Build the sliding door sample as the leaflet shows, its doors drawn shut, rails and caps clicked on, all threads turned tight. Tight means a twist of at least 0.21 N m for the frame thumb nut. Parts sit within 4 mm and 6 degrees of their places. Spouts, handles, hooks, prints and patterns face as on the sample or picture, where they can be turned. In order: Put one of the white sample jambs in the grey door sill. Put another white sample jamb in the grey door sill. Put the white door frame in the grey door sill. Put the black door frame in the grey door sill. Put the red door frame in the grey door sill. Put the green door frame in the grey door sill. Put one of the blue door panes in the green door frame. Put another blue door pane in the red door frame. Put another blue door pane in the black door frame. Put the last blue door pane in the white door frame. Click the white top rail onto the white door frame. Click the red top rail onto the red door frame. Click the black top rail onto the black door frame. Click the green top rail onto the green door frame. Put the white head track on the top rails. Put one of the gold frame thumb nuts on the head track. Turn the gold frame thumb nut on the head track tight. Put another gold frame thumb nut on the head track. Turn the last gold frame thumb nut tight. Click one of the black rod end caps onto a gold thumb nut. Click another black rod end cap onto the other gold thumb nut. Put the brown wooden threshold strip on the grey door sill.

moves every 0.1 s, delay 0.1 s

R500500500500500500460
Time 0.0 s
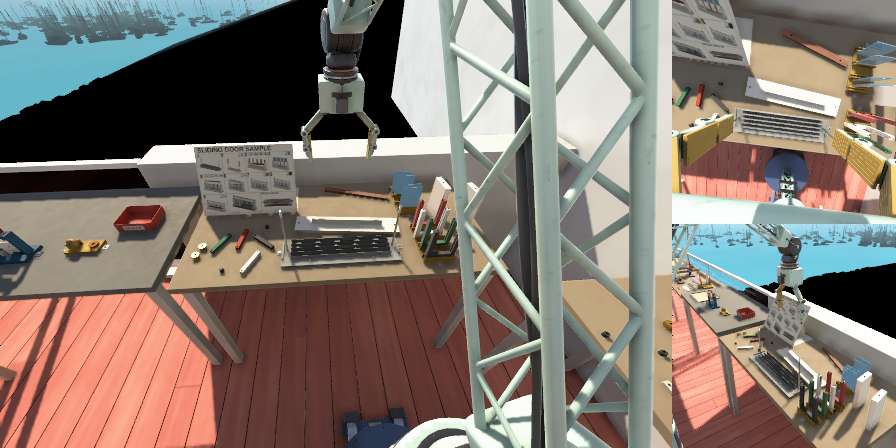C544 R498604435500600500600500507176e524466333

R502496501500500500460
R504491502500500500460
R514488504500500500460
R526488508500499500460
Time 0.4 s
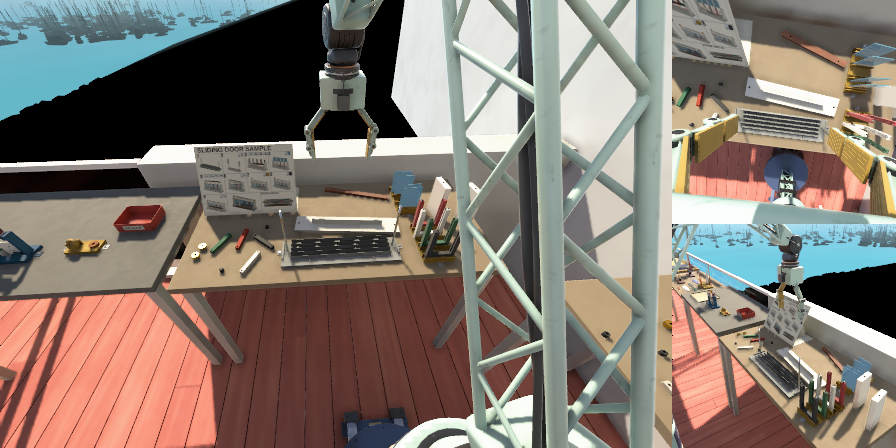C544 R499601436500600500600500507156e524465333

R539492512500498500460
R547496515500498500460
R550501517500499500460
R551504517500499500460
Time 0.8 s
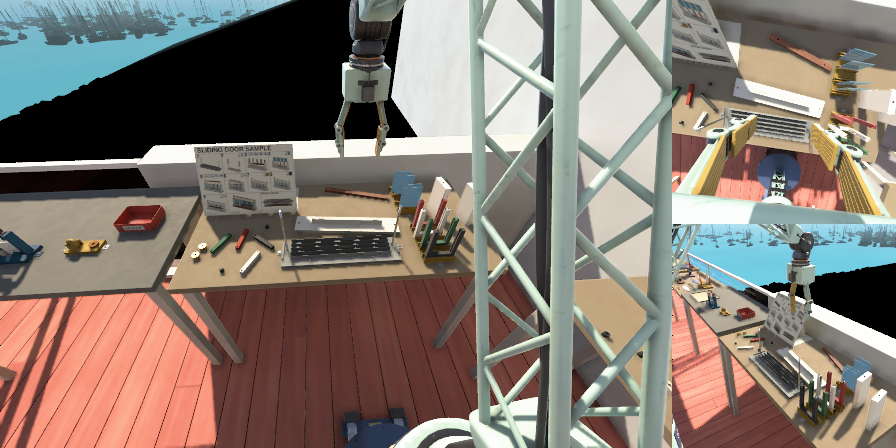C544 R517598441499600500600501510098e532465334

R551507517500498499460
R551508517500498498467
R551508516501498498500
R551509516501498499500
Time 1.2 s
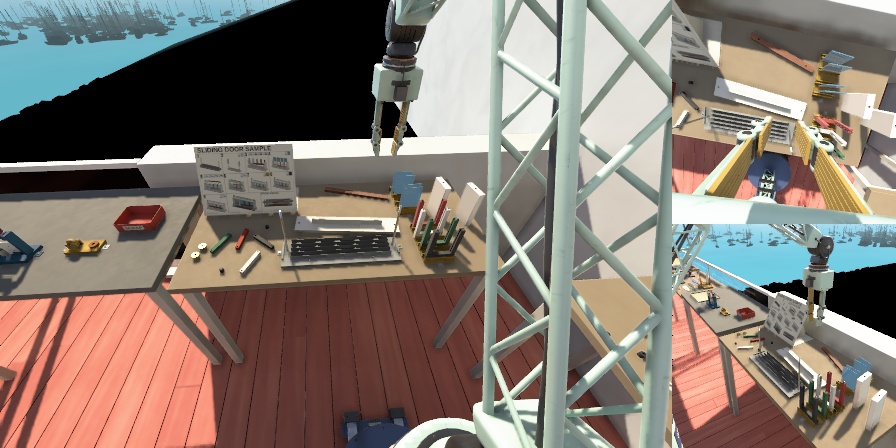C544 R539601449499600499599501512044e543469341

R550510516501498499500
R550511517
R549511516501499498500
R550512516501498498500
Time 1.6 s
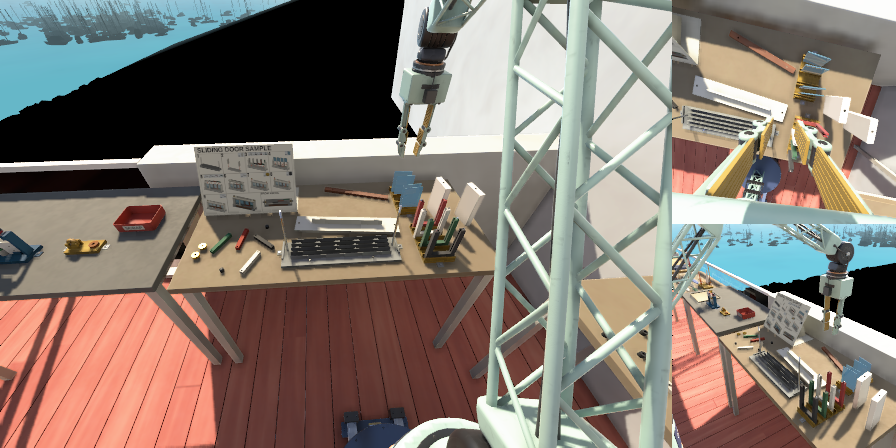C544 R562605456498600499599502515044e554474347

R549514516501498498500
R550515516501498498500
R548517516501498499500
R548519516501498499500
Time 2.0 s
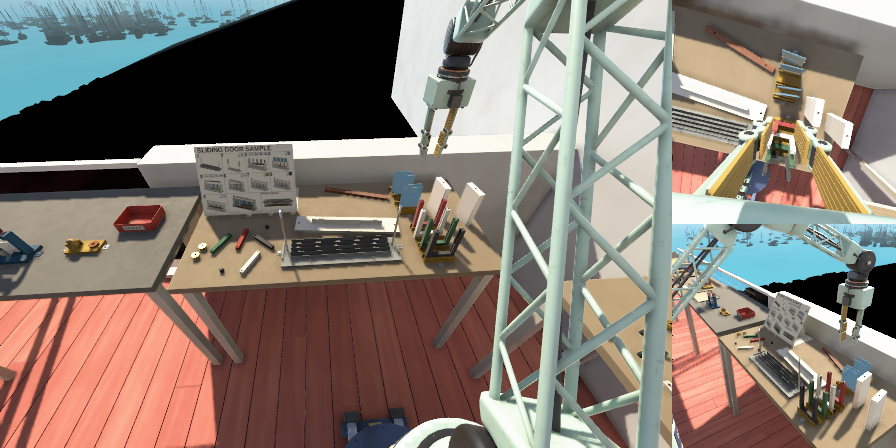C544 R584611463499600499598501518044e565482355

R545522515
R540526513501499498500
R529527510
R516525506
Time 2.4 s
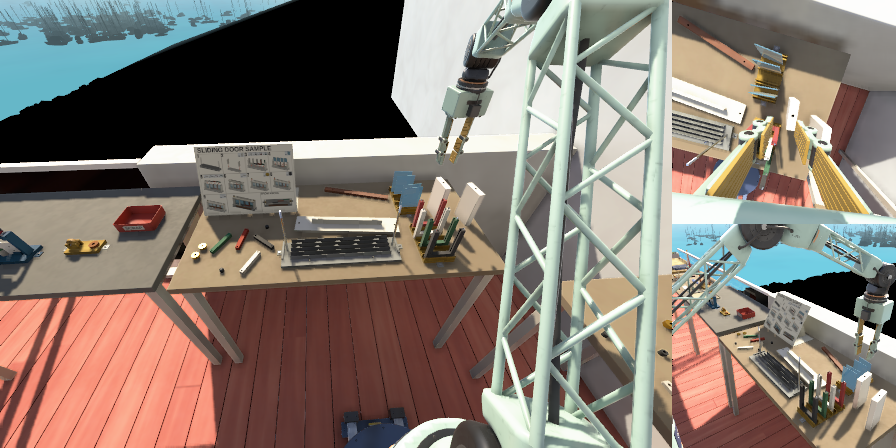C544 R603621469499600499598501520044e576493363

R505519502
R500511501
R499505500
R499502500
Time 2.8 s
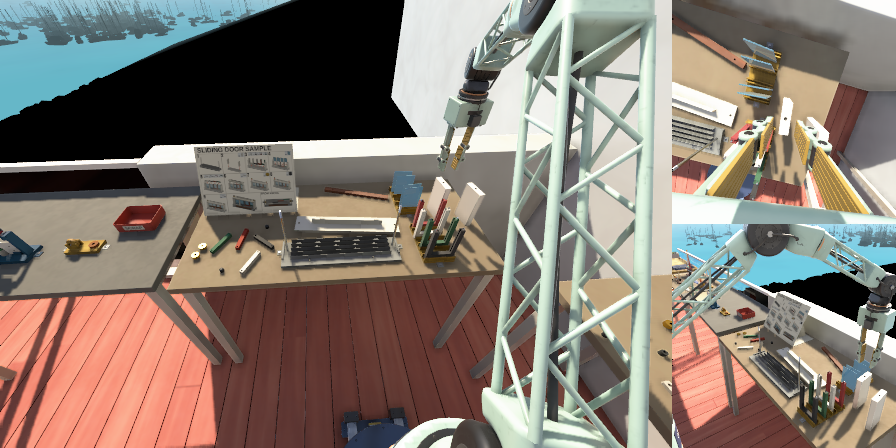C544 R606629470500600499598500520044e579498366

hold
hold
hold
R500505500
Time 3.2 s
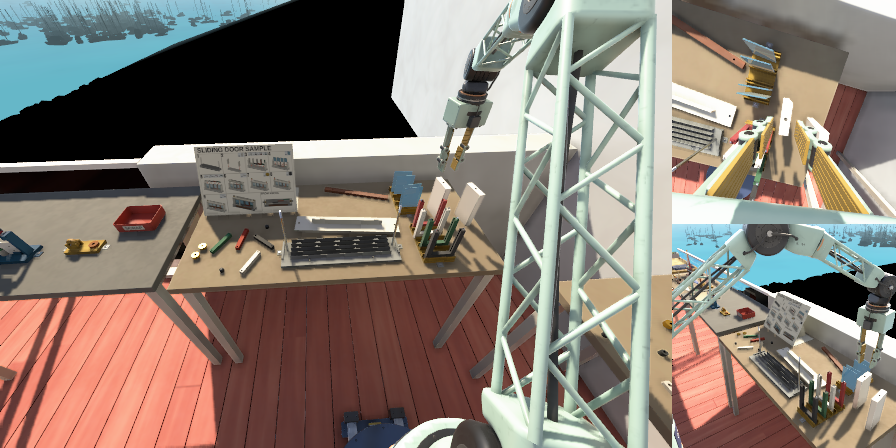C544 R605629471500600500598500520044e578497366

R501511500
R501518500
R502521500
R502523500
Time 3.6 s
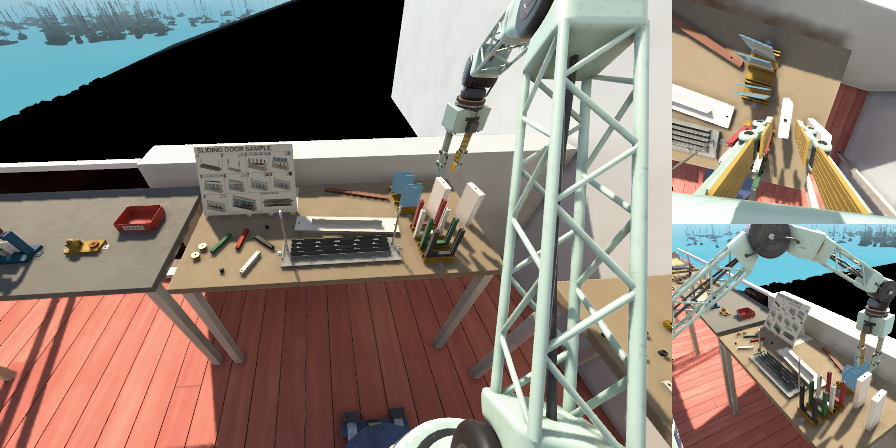C544 R606635471500600499598500520044e579499367

R502522500
R501520500
R501518500
R501517500
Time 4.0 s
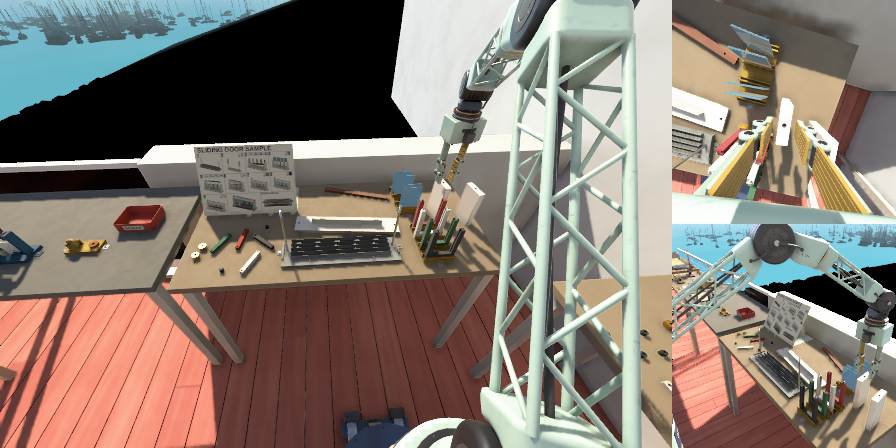C544 R606644470500600499598500520044e580503370

R500516500
R500514500
R500511500
R500506500
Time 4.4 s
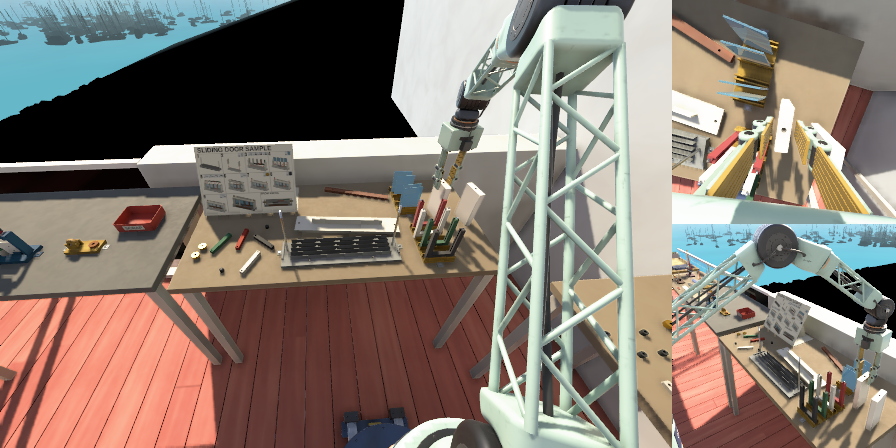C544 R607651471500600499598500520044e581506372

hold
hold
R500500500500500500460
R500500500500500500460
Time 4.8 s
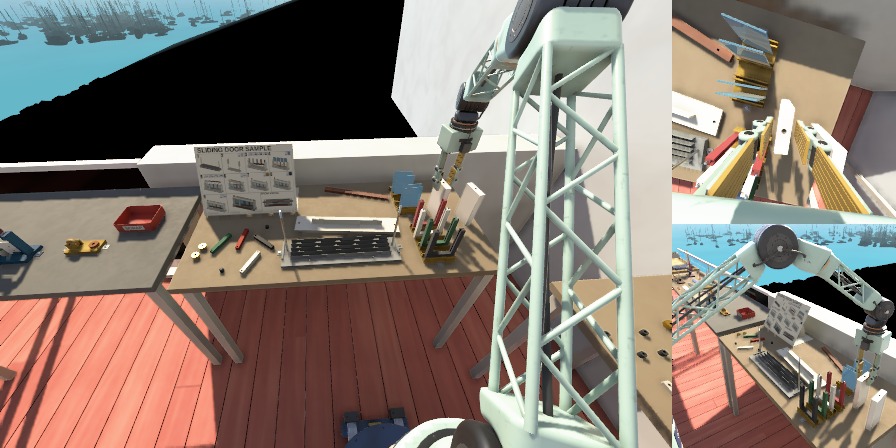C544 R607652471500600500598500520044e581507373

R500500500500500500460
R500500499500500500460
R500500500
hold
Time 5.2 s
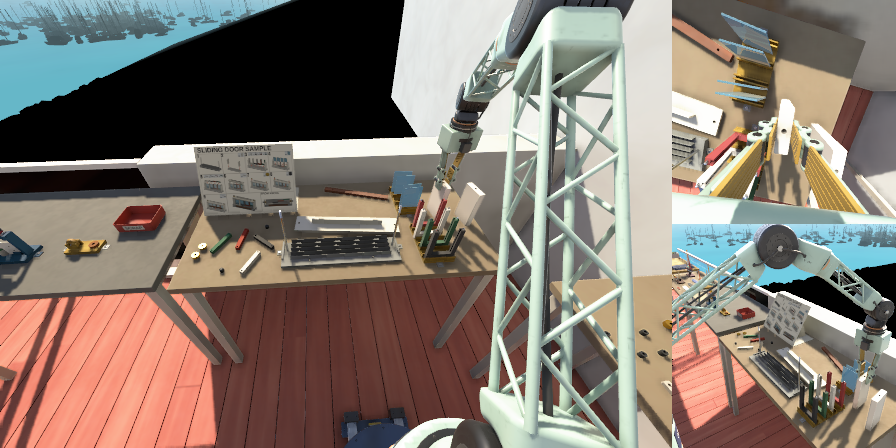C544 R607652470500600500598500520025e581507372

R500500500
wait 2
R500493500
R499485500
R498472499
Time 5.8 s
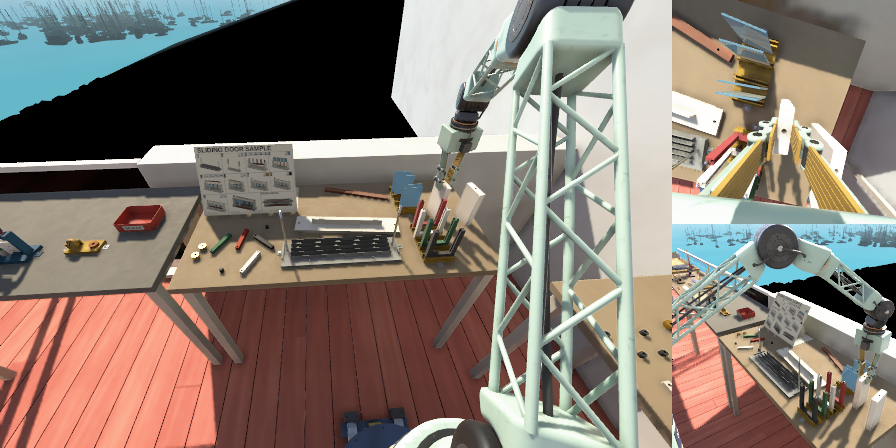C544 R606651470500600500598500520025e581506372

R497462499
R493452497
R489449496
R484450495
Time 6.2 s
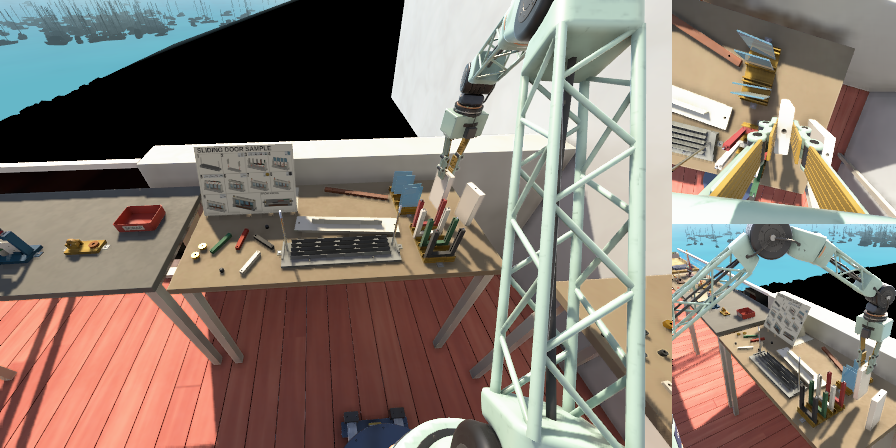C544 R605635470500600500598500520025e578499367

R479452493
R474455491
R469457489500501501500
R464462488
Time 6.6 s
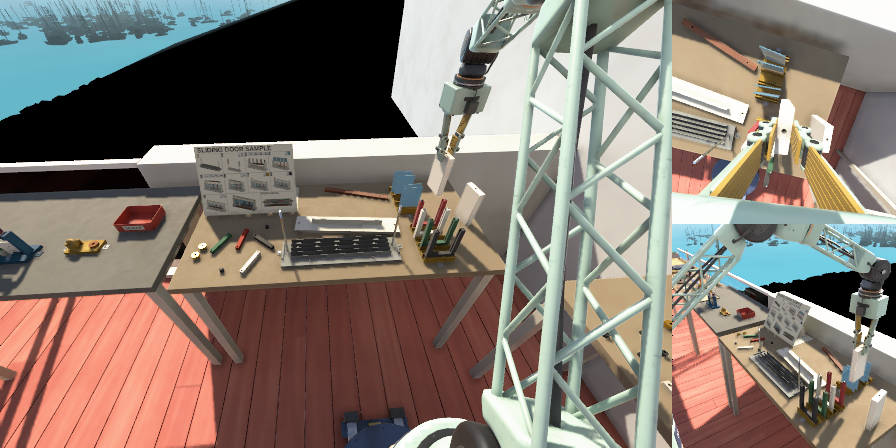C544 R596614467501600500598499520025e572487358

R462466486499501500500
R459471485
R456474484498501501500
R454478484499501501500
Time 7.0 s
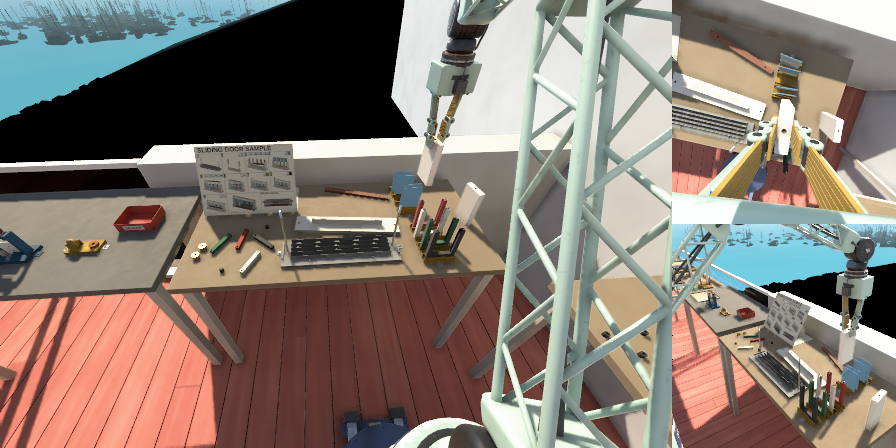C544 R579599460501600501598499519025e562476349

R453481483499501501500
R453483483499501501500
R452486483
R451489483499501502500
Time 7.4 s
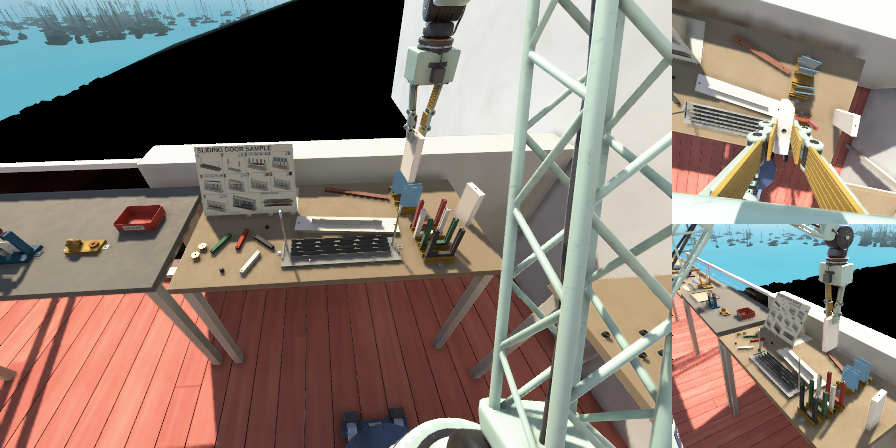C544 R559590453502600501599498517025e552469340

R450490482
R451492482499501501500
R450494482499501501500
R450495482499501501500
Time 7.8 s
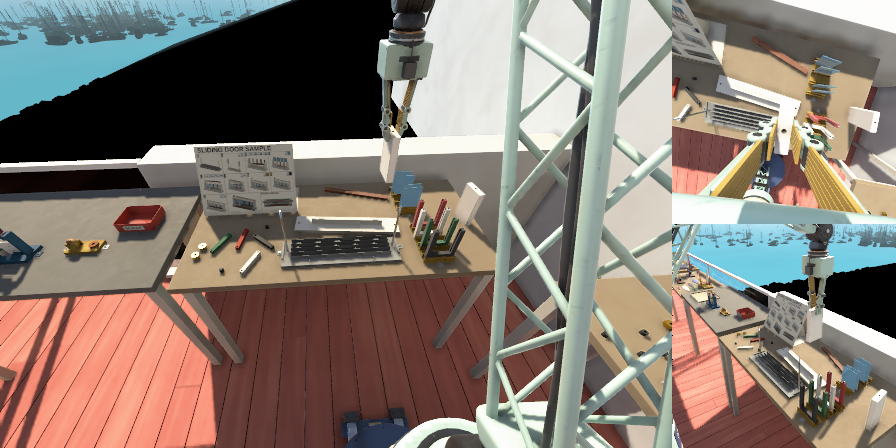C544 R537586445501600501599499515025e542463332

R450496482499501501500
R450496483499501502500
R450497482499501502500
R450498482
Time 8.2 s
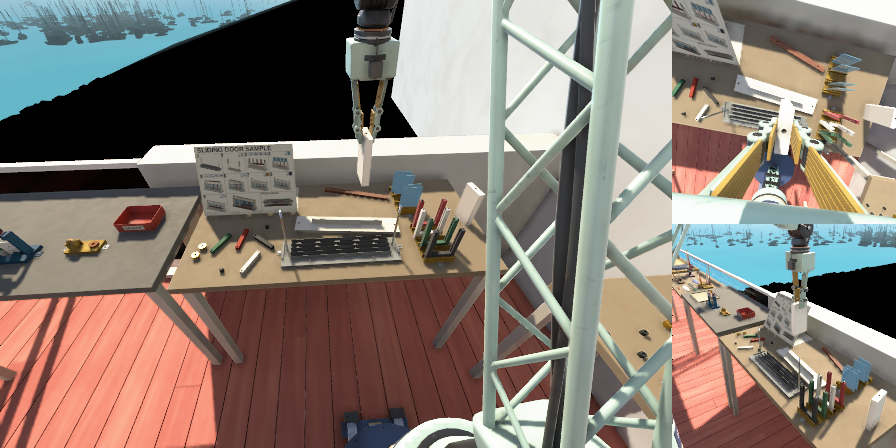C544 R515584437501600500599498514025e533460326

R450498482500501501500
R450498482
R450499482499501502500
R450500482499501502500
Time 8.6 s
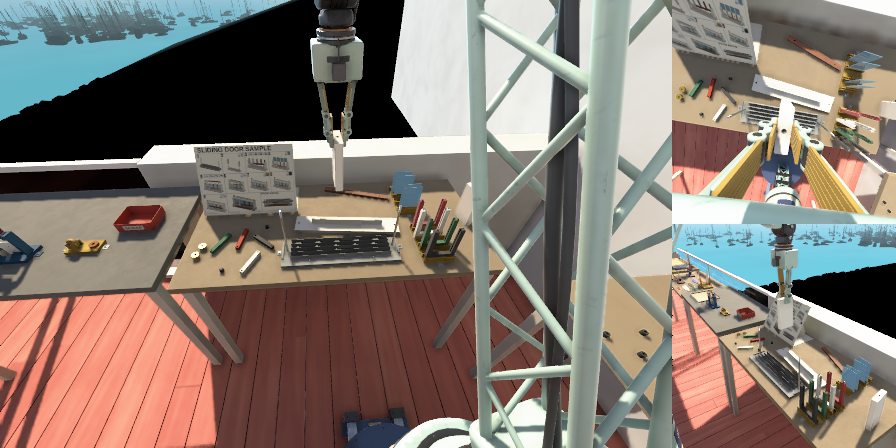C544 R493583428502600501599498512025e523458321

R450501482499501501500
R450501482499501501500
R450502482
R450504482500501502500
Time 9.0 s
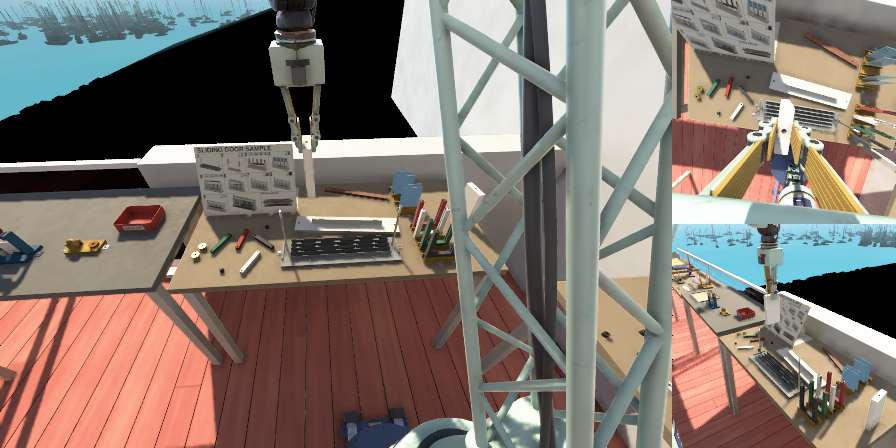C544 R471583420502600500599498510025e514459318

R451506483500502502500
R455510484
R460514486
R472517490
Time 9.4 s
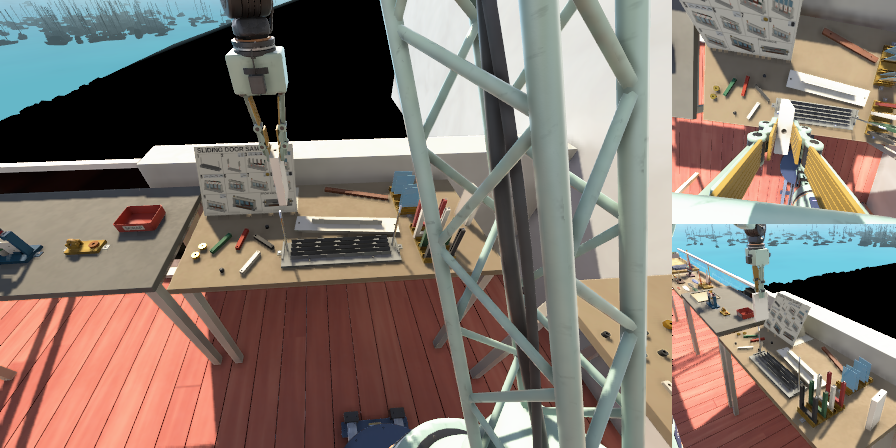C544 R449586412501600500600499508025e504460316

R485518495
R495514499
R500508500
R501503500
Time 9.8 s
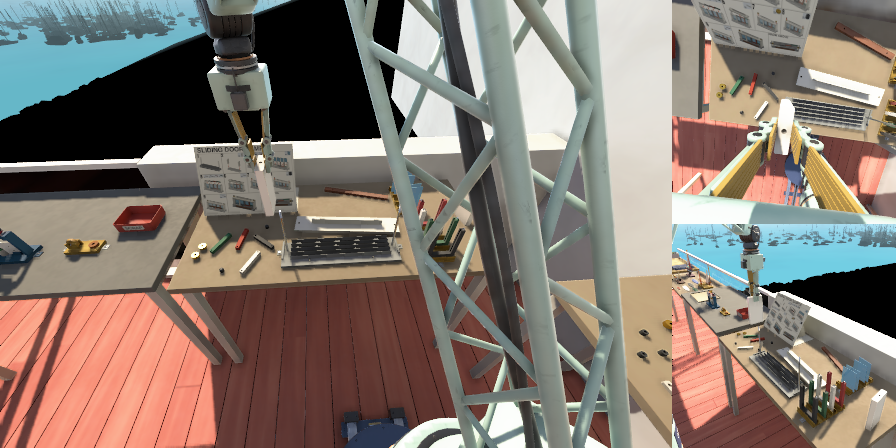C544 R441594409501600500600499509025e499463318

hold
hold
hold
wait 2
R500499500
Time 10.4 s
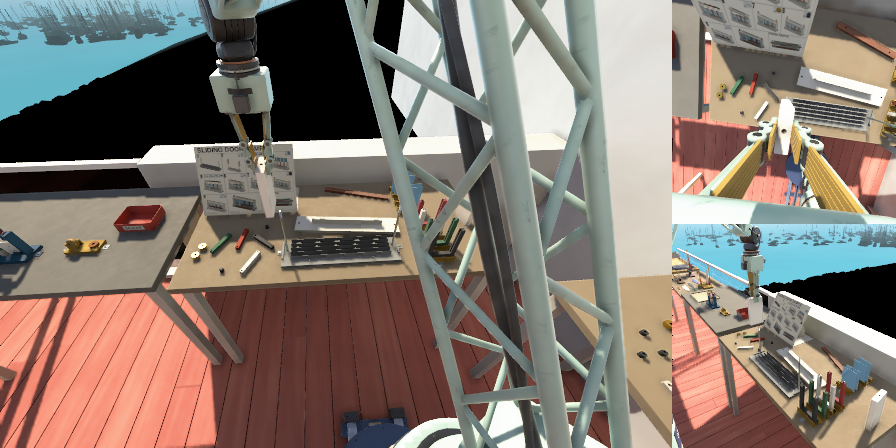C544 R441594409500600500600500509025e499463318

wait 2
R507500500500501500500
R514501501
R516501501
R513502501
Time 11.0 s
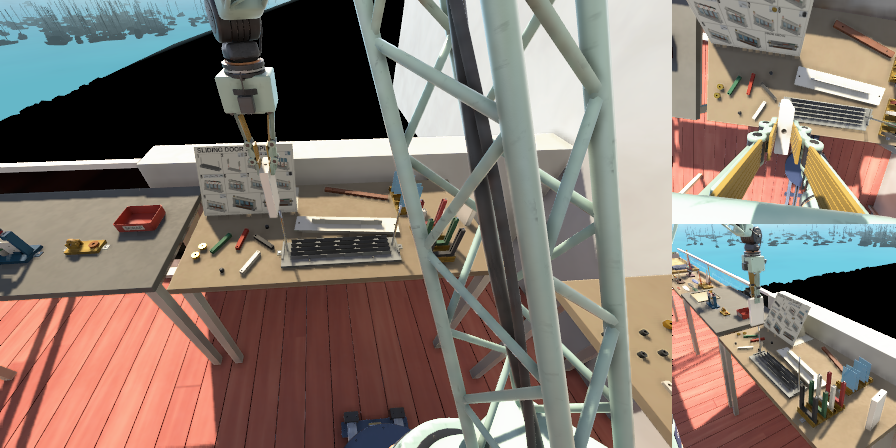C544 R445595410500600500600500508025e500462318

R507505501
R502509500500501499500
R500513500
R500514500
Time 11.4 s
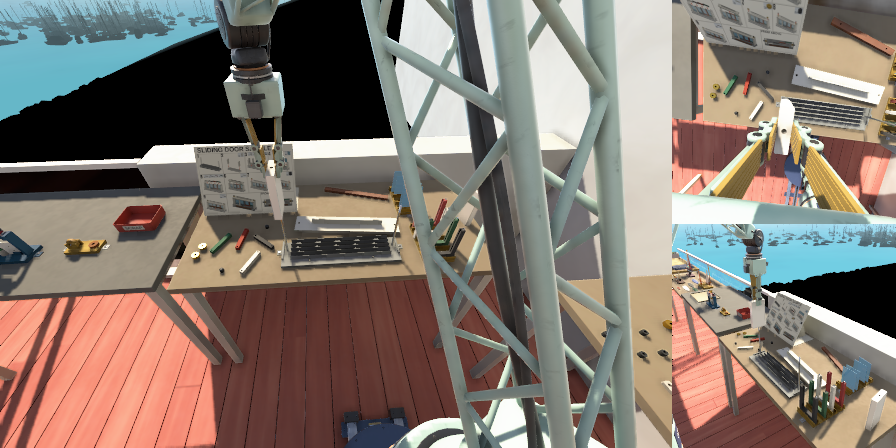C544 R448598410500600500600500507025e502462318

R500514500
R500514500
R500512500
R500509500
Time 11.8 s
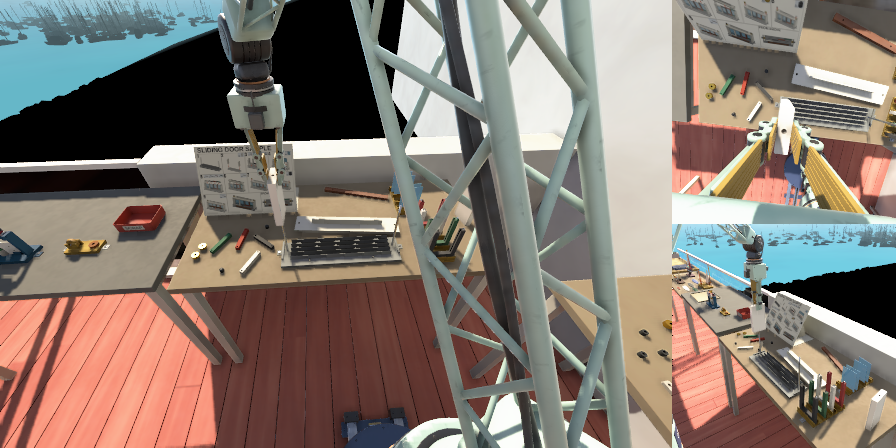C544 R448605410500600500600500507025e501464321

R500504499
hold
hold
hold
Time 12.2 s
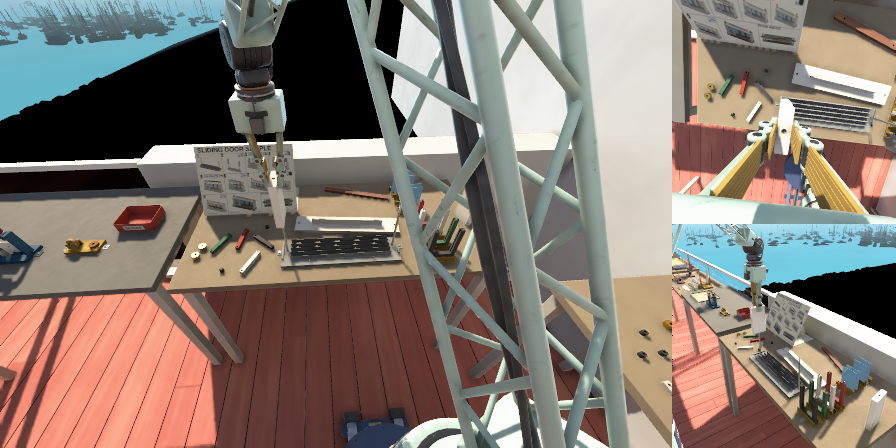C544 R447607410500600500600500507025e500464321

R500505500
R500512500
R500522501
R500530500
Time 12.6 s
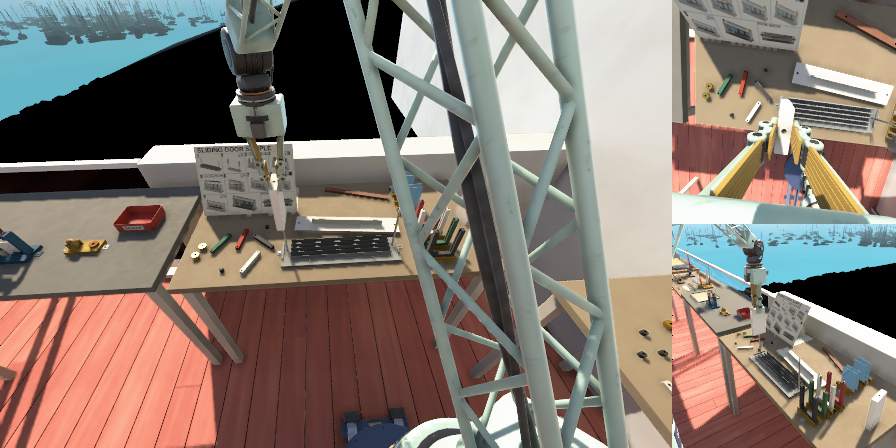C544 R447611410500600500600500507025e499465322

R500538500
R500541500
R500541500
R500541499
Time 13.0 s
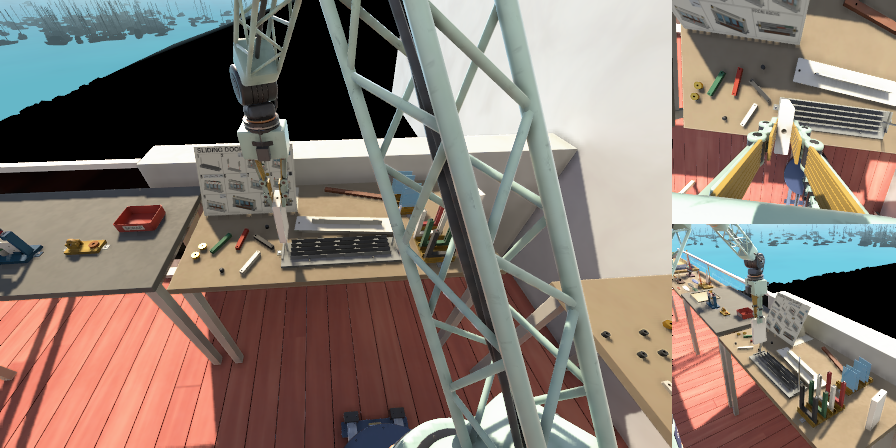C544 R447628410500600500600500507025e496471329

R500537500
R500532500
R500524500
R500516500
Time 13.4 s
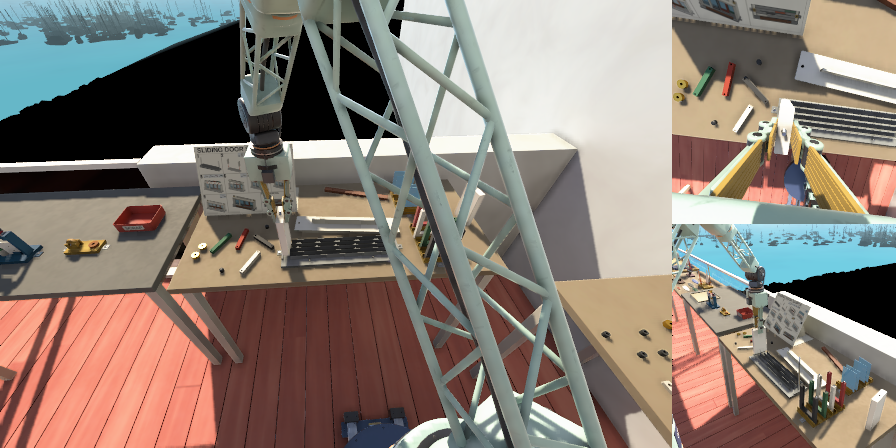C544 R447644410500600500600500507025e491478336

R501510499
R500508500
R500504500
hold
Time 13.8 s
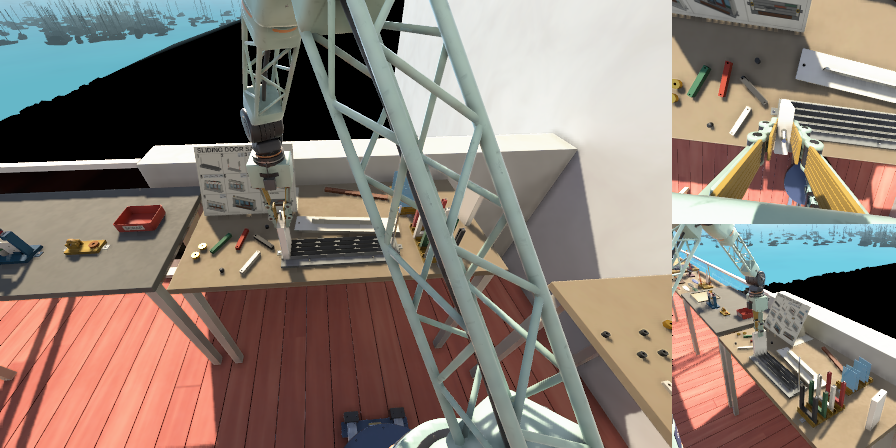C544 R447649410500600500600500507025e490480338

hold
R500502500500500500513
hold
hold
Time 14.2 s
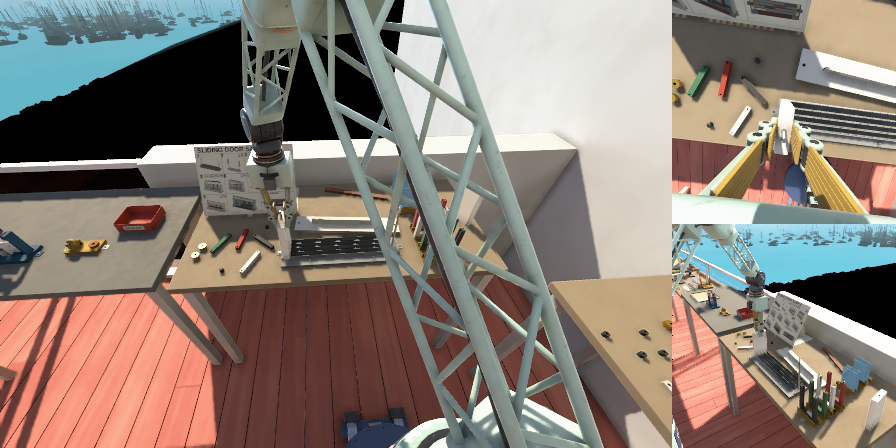C544 R447649410500600500600500507029e490481339

hold
R500499499
hold
hold
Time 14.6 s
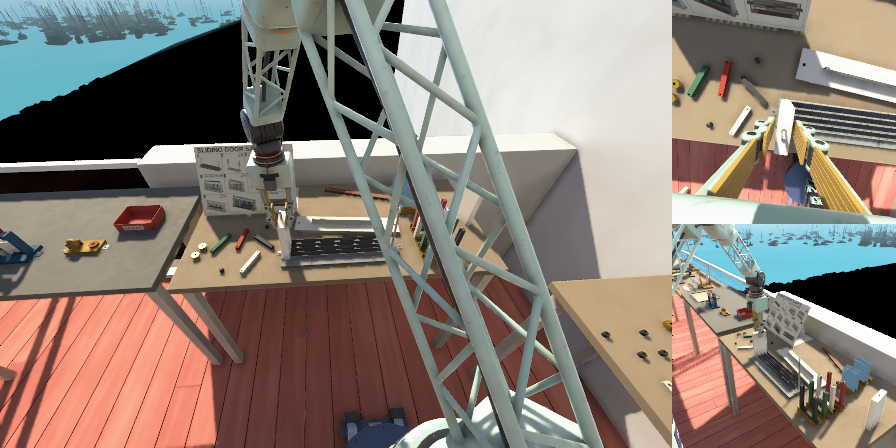C544 R447649410500600500600500507038e490481339

hold
R500493500
R500485500
R500473500
R500465501500500500506
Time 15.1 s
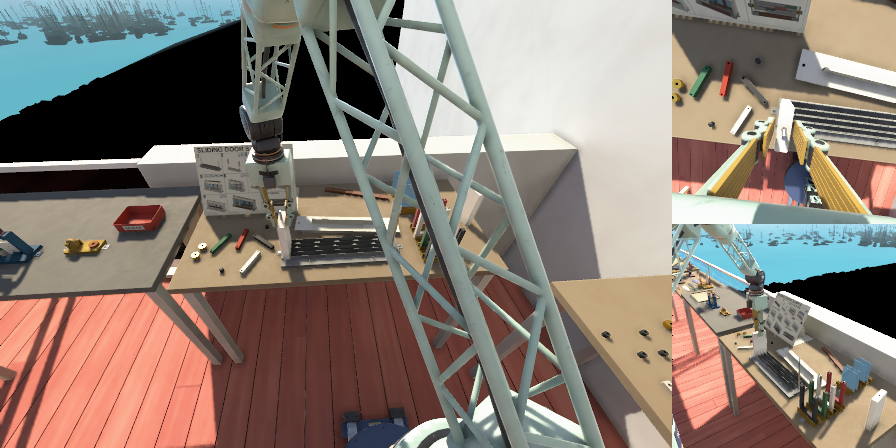C544 R447646410500600500600500507038e491479337

R503460501
R507462502
R518469505499499499500
R531475508
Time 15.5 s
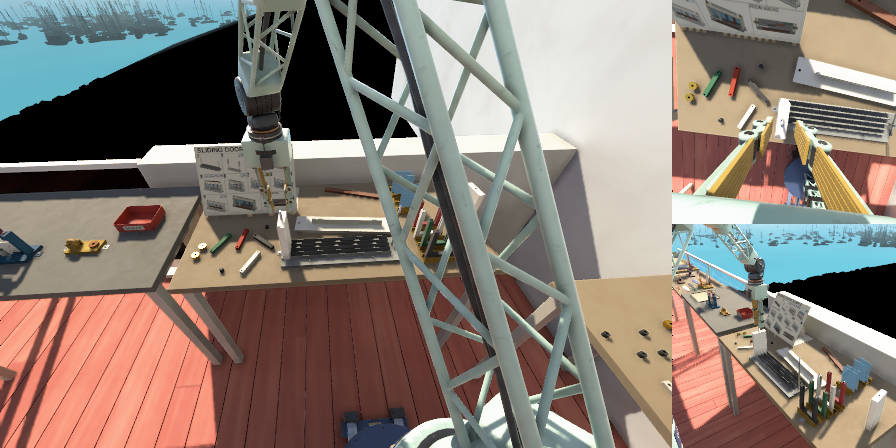C544 R449629410500600501600500507044e496471330

R542482511499499500500
R548488512
R550492513500499499500
R551494513500498499500
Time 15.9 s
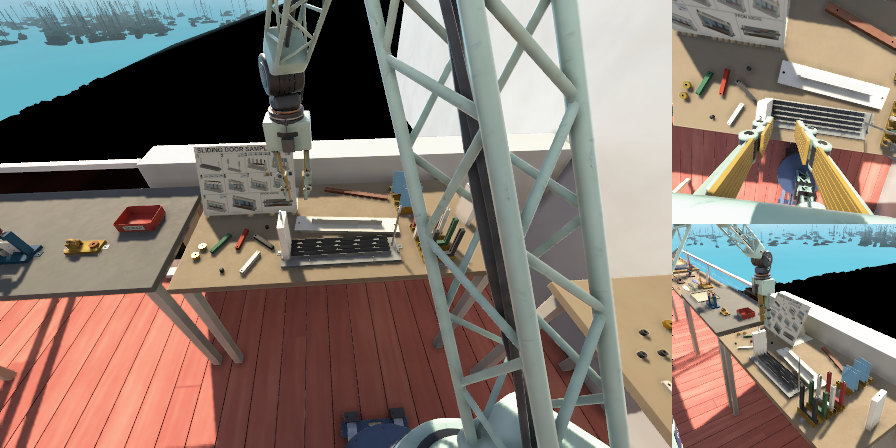C544 R466621415499600500600501509044e507467328

R551496513
R551498514500499499500
R551498513500499498500
R551499513500499498500
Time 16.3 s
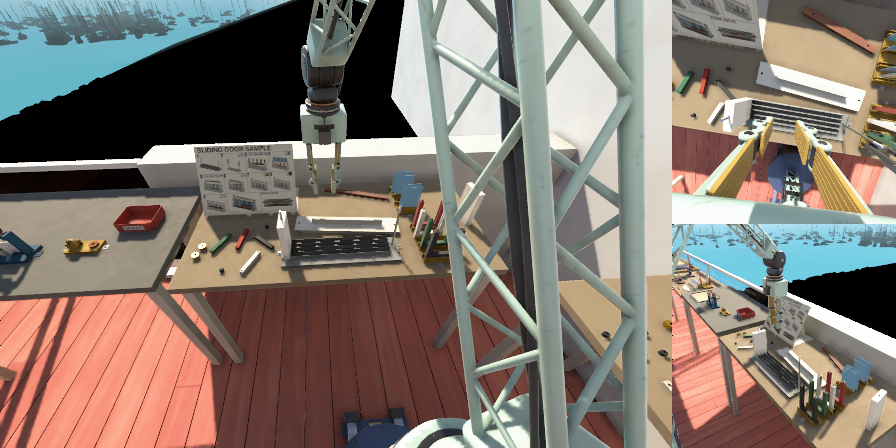C544 R488619421499600500599501511044e519464330

R551500513500498498500
R552501513
R551502514501499498500
R551502514501499498500
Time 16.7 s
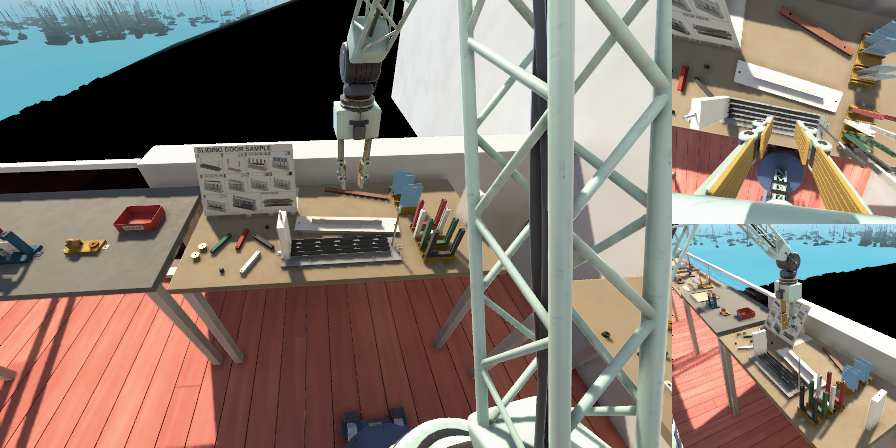C544 R511618426499600499599501513044e530465333

R551502513
R551503513500499499500
R550504514500498499500
R551504514501498498500
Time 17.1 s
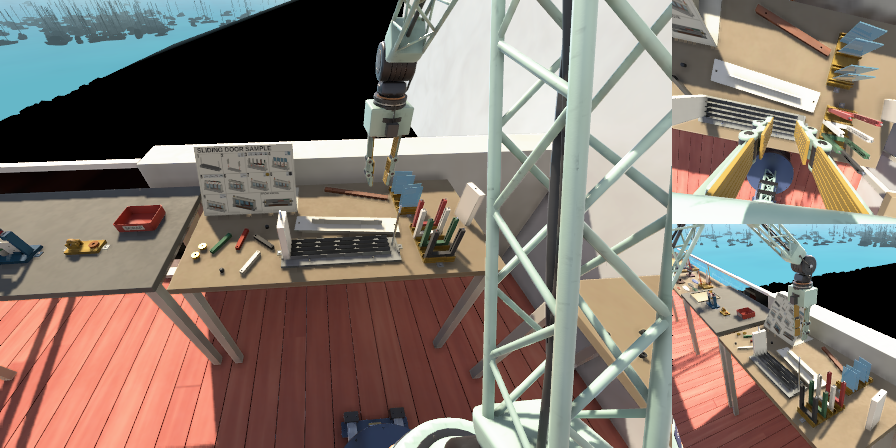C544 R534619433499600499599501515044e541466337

R551503513501499498500
R551503512501499498500
R551505513
R550505514501499498500
